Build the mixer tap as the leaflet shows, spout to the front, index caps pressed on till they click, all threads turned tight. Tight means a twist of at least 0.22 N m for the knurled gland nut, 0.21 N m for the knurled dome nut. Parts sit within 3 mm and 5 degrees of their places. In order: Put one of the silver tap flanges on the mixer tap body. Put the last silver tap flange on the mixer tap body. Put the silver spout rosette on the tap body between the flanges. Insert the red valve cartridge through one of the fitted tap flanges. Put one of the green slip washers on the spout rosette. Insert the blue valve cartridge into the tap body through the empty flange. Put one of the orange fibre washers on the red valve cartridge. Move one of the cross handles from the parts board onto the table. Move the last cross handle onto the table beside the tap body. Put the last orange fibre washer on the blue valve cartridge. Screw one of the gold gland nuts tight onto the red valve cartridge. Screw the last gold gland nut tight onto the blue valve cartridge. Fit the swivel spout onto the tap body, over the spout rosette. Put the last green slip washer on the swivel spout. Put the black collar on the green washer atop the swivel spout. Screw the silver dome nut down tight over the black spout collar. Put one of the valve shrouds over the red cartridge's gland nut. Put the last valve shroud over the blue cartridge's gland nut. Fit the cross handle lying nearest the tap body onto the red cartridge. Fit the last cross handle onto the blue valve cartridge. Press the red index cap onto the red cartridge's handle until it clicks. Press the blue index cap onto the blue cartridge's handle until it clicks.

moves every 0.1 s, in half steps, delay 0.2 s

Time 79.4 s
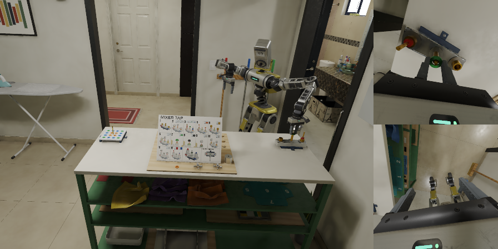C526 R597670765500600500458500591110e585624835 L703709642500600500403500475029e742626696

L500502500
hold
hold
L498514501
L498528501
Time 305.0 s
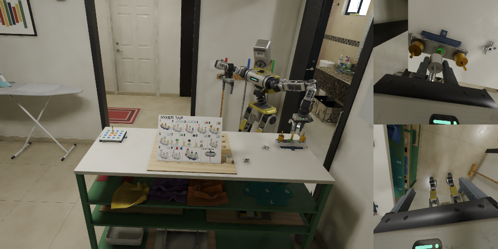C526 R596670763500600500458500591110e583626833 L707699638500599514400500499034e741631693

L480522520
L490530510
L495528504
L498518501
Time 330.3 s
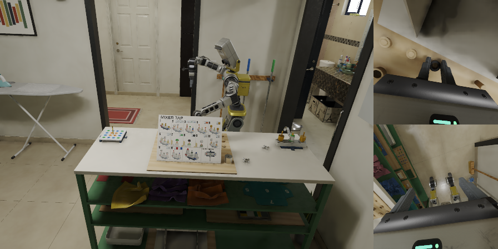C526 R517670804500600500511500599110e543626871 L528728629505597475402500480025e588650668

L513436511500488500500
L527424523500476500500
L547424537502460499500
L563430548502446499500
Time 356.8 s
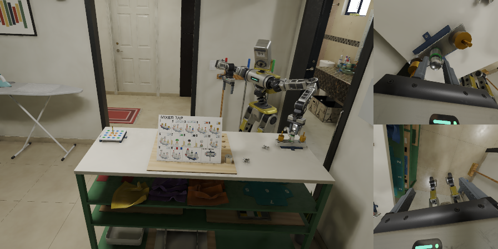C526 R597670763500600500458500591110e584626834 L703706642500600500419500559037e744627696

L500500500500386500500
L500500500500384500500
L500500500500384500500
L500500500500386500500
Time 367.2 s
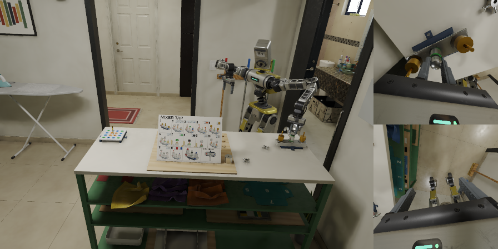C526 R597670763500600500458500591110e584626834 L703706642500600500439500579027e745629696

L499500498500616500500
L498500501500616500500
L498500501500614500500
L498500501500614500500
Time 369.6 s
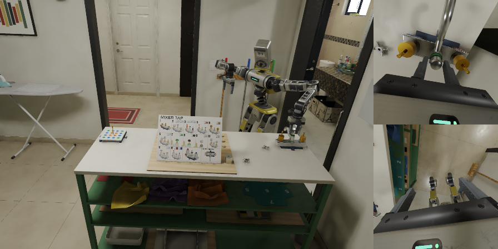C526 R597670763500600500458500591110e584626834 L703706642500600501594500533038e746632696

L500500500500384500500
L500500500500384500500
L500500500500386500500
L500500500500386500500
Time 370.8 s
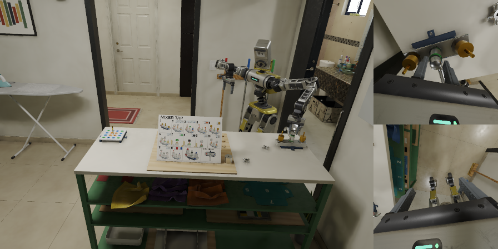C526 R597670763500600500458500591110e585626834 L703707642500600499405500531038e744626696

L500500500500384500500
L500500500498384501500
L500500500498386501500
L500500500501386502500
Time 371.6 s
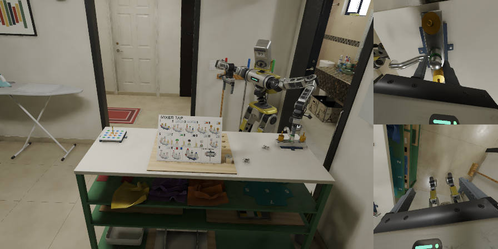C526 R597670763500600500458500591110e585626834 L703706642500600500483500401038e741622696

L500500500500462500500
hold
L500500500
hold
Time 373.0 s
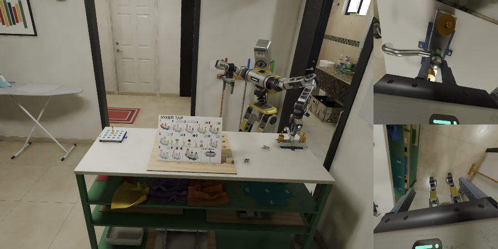C526 R597670763500600500458500591110e585626834 L703706642500600500478500402027e741622696

L500500500500614500500
L500500500500616500500
L500500500500616500500
L500500500500616500500
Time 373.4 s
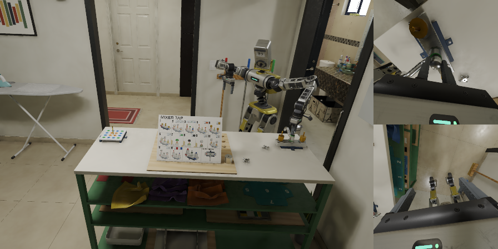C526 R597670763500600500458500591110e585626834 L703706642500600500418500443027e743625696

L500500500500616500500
L500500500500614500500
L500500500500614500500
L500500500500616500500
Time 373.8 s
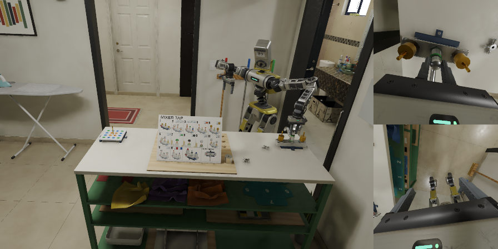C526 R597670763500600500458500591110e585626834 L703707642500600500407500536027e744627696

L500500500500616500500
L500500500500614500500
L500500500500614500500
L500500500500616500500
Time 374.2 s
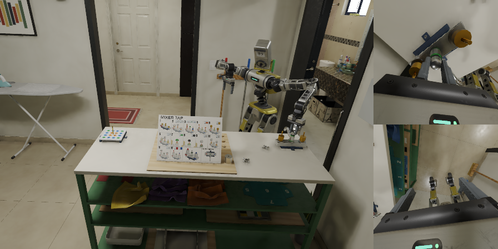C526 R597670763500600500458500591110e585626834 L703707642500600500457500590027e745630696

L500500500500616500500
L500500500500616500500
L500500500500616500500
L500500500500616500500
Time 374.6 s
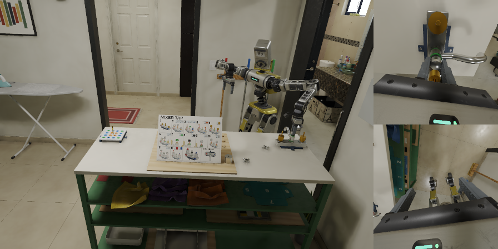C526 R597670763500600500458500591110e585626834 L703707642500600500550500586027e746631696

L500500500500614500500
L500500500500614500500
L500500500500612500500
L500500500500594500500
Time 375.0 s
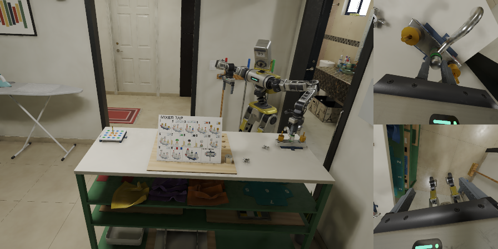C526 R597670763500600500458500591110e585626834 L703707642500600500596500528027e746633696

L500500500500570500500
L500500500500540500500
hold
hold
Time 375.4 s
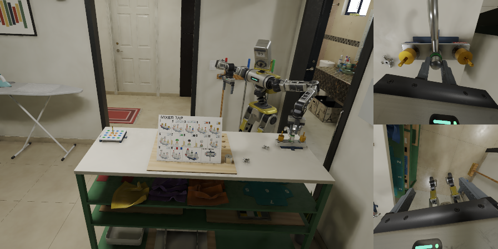C526 R597670763500600500458500591110e585626834 L703707642500600500594500465027e747633696

hold
L500500500500500500510
hold
hold
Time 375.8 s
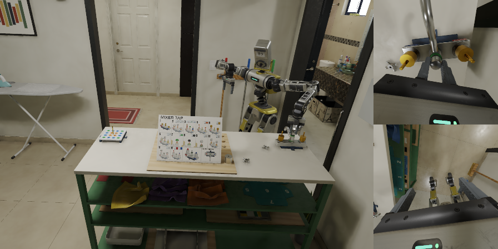C526 R597670763500600500458500591110e585626834 L703707642500600500593500464037e747633696

hold
L500500500500484500500
L500500500500460500500
L500500500500432500500
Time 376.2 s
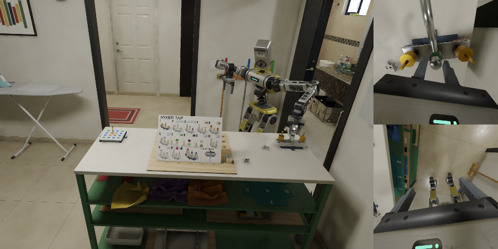C526 R597670763500600500458500591110e585626834 L703707642500600500596500473037e747633696

L500500500500406500500
L500500500500390500500
L500500500500386500500
L500500500500384500500e500500500
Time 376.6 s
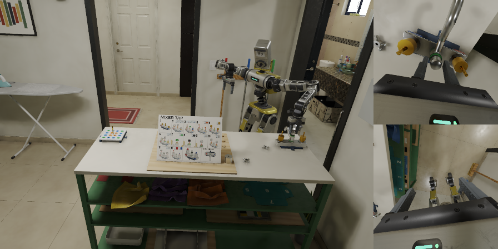C526 R597670763500600500458500591110e585626834 L703707642500600500595500533037e746632696

L500500500500384500500
L498500501500386500500
L500500500500386500500
L500500500500384500500
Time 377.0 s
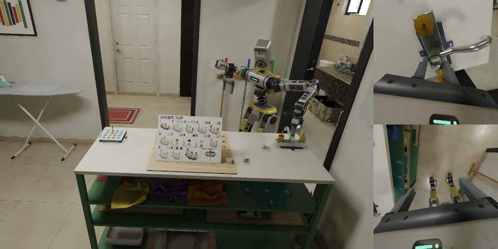C526 R597670763500600500458500591110e585626834 L703707642500600500536500593037e746631696

L500500500500384500500
L500500500500386500500
L500500500500386500500
L500500500500384500500
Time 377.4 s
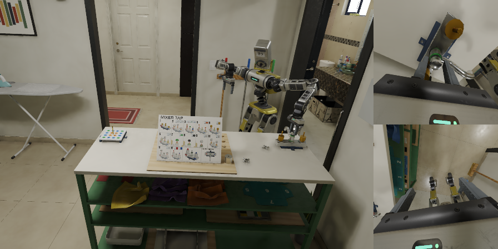C526 R597670763500600500458500591110e585626834 L703707642500600500453500588037e745629696

L500500500500384500500
L500500500500386500500
L500500500500386500500
L502500499498384501500
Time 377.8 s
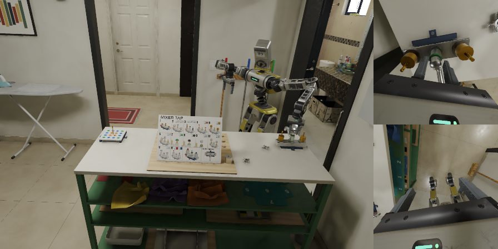C526 R597670763500600500458500591110e585626834 L703707642500600500402500521037e744627696

L500500500498384501500
L498500501500386500500
L500500500500386500500
L502500499500384500500
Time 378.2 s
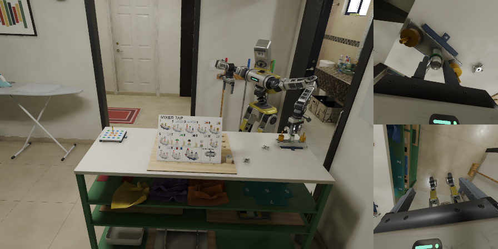C526 R597670763500600500458500591110e585626834 L703707642501600500427500431037e742624696

L500498500500384500500
L500500500498396501500
L500500500498418501500
L500500500501446502500
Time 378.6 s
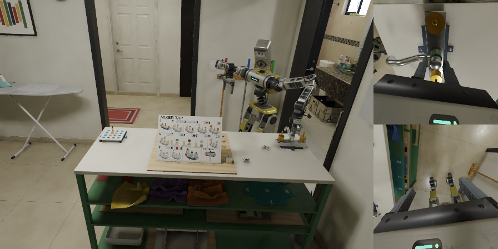C526 R597670763500600500458500591110e585626834 L703707642501600500499500400037e740621696

L500500500500476500500
hold
hold
hold
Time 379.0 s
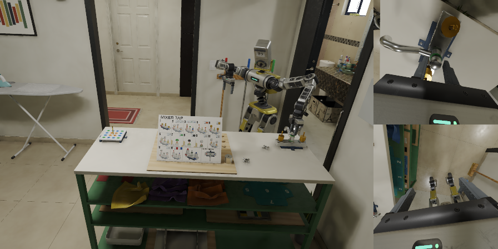C526 R597670763500600500458500591110e585626834 L703707642500600500516500401037e740620696

L500500500500500500478
hold
hold
hold
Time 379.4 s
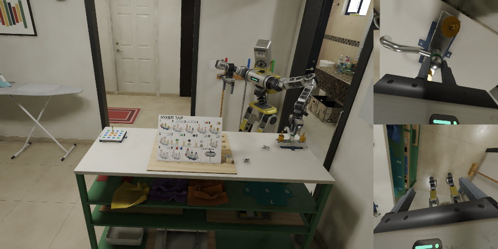C526 R597670763500600500458500591110e585626834 L703707642500600500516500401027e740620696

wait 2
L500500500500528500500
L500500500500558500500
L500500500500584500500
L500500500500604500500
L500500500500614500500
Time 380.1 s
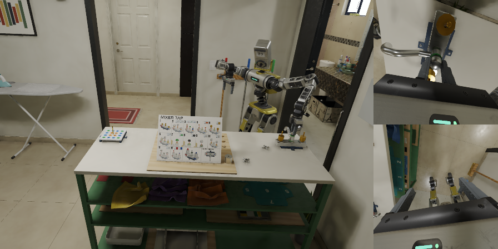C526 R597670763500600500458500591110e585626834 L703707642500600499487499401027e741622696

L500500500500614500500
L500500500500614500500
L500500500500616500500
L500500500500616500500
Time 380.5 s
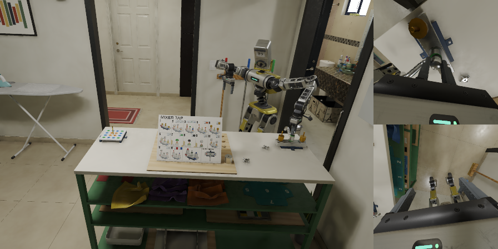C526 R597670763500600500458500591110e585626834 L703707642500600499418499443027e743625696

L500500500500616500500
L500500500499616498500
L500500500499616498500
L500500500500616500500
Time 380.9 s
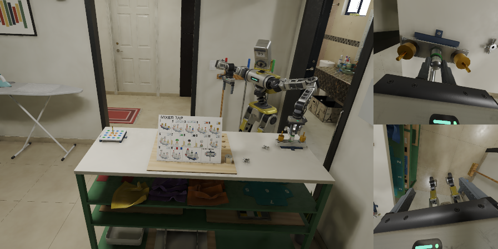C526 R597670763500600500458500591110e585626834 L703707642499600500404499526027e744627696

L500500500500612500500
L500500500499594498500
L500500500499572498500
L500500500499550498500
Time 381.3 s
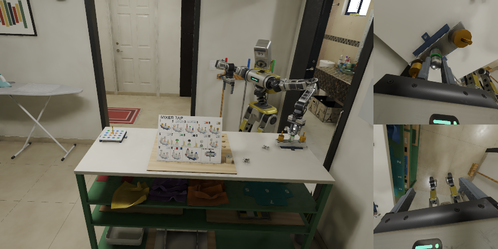C526 R597670763500600500458500591110e585626834 L703707642499600500455500589027e745629696

L500500500500536500500
L500500500500528500500
L500500500500526500500
L500500500500528500500
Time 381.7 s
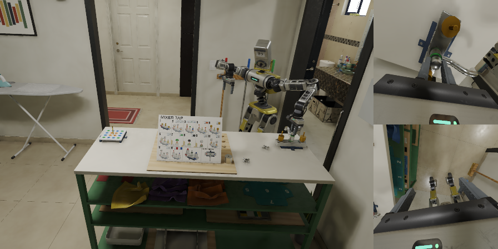C526 R597670763500600500458500591110e585626834 L703707642500600500492500600027e745630696

L500500500500528500500
L500500500500528500500
L500500500500528500500
L500500500500526500500
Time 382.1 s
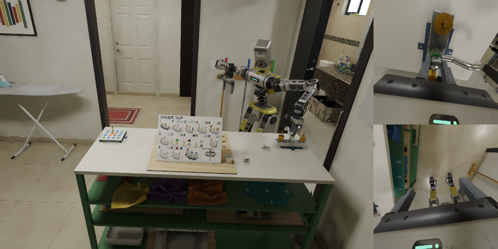C526 R597670763500600500458500591110e585626834 L703707642500600500510500599027e746631696

L500500500500526500500
L500500500500520500500
L500500500500514500500
L500500500500510500500
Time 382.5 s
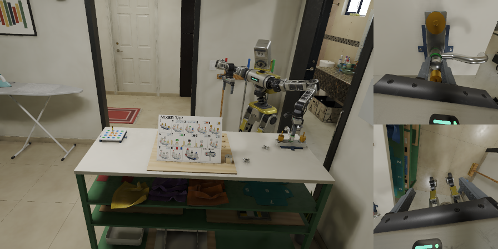C526 R597670763500600500458500591110e585626834 L703707642500600500529500596027e746631696

L500500500500510500500
L500500500500510500500
L500500500500510500500
L500500500500510500500
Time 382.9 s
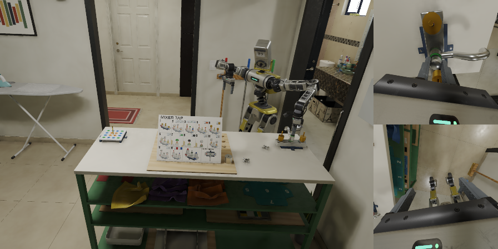C526 R597670763500600500458500591110e585626834 L703707642500600501537500593026e746631696

L500500500500512500500
L500500500500512500500
L500500500500510500500
L500500500500510500500
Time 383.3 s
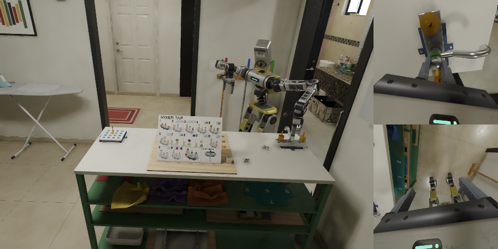C526 R597670763500600500458500591110e585626834 L703707642500600500543500591026e746631696

L500500500500498500500
hold
hold
hold
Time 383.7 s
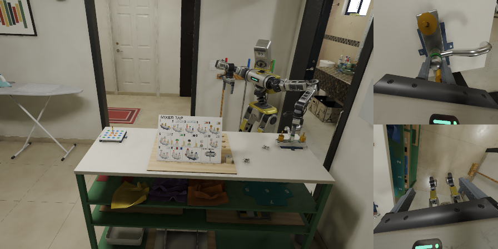C526 R597670763500600500458500591110e585626834 L703707642500600500545500589026e746631696

hold
L500500500500504500500
L500500500500512500500
L500500500500518500500
L500500500500518500500
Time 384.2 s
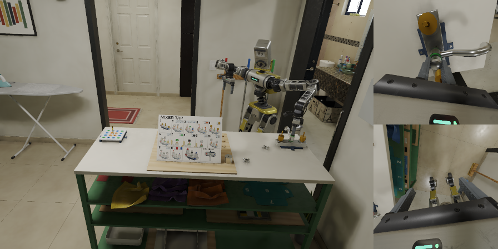C526 R597670763500600500458500591110e585626834 L703707642500600500549500587026e746631696

hold
hold
L500500500500504500511
hold
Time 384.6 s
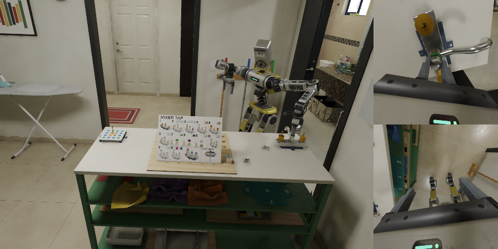C526 R597670763500600500458500591110e585626834 L703707642500600500553500585026e746631696

hold
hold
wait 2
L498480501500500500524
L493462500
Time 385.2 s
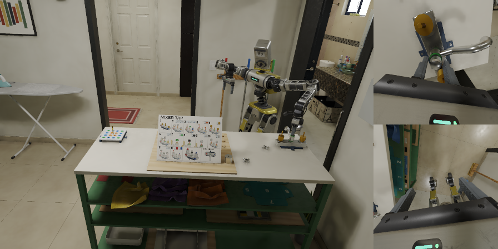C526 R597670763500600500458500591110e585626834 L703707642500600500555500584037e746631696

L469462498500506500500
L445474493500512500500
L444490494500514500500
L458500496500510500500
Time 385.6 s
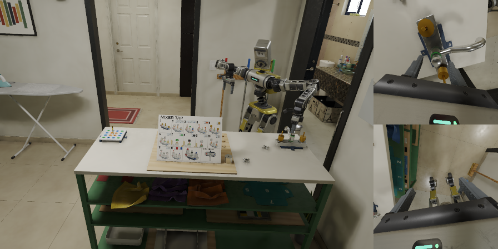C526 R597670764500600500458500591110e585626834 L698700642500600500557500582061e744632694

L478502497
hold
L500500500
hold
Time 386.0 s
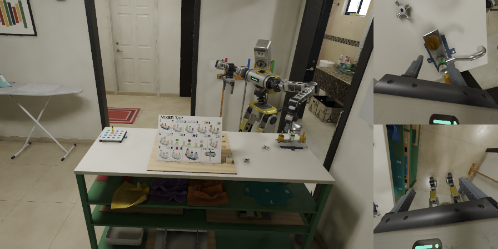C526 R597670763500600500458500591110e585626834 L691700641500600500562500579061e741635691

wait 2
B502500497
B509500489
B518500477
L494500499499502498500 B528499464
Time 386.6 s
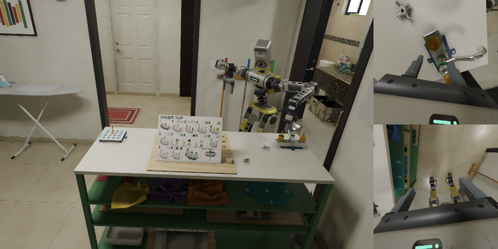C526 R595670764500600500460500591110e584626835 L688700640499600500563500578061e738635690

R496502501 L493500500 B537498453
B544498444
L496502501 B550497436
B555497430
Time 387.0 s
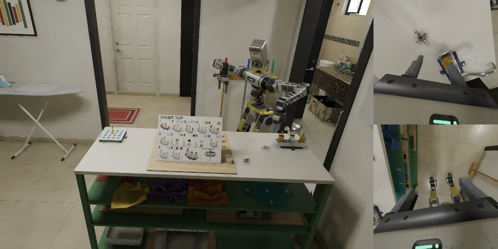C526 R576670772500600500472500596110e574626843 L650700637500600500573500568061e708635679

B558496426
B559496424
R500500503 B559496424
L500498500 B557496427
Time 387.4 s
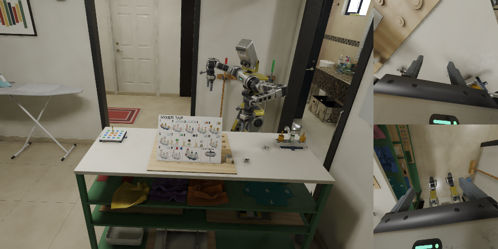C526 R550670786500600500491500600110e561626859 L597700640500600500585500553061e655635670

B554496431
B549497437
B543498444
B536498454
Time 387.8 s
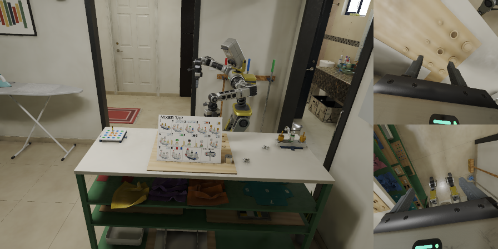C526 R525670809500600500513500599110e552626878 L539700656500600500594500533061e603635672

L504500499 B528499465
R502498499 B518499476
R502498496 B508500488
L505498496
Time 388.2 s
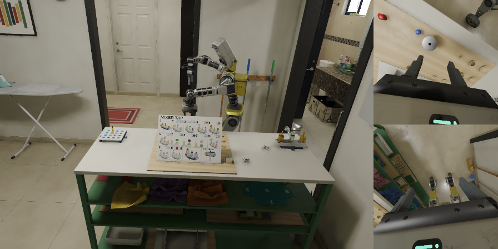C526 R513670826500600499526500597110e549626888 L507700671500600500598500520061e577635678

hold
hold
hold
hold
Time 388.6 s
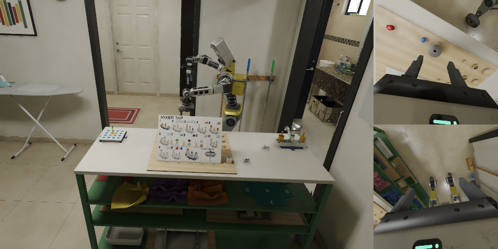C526 R513670826500600500527500596110e549626888 L505700672500600500598500519061e576635678

hold
L499518498
L497540500
L496562498
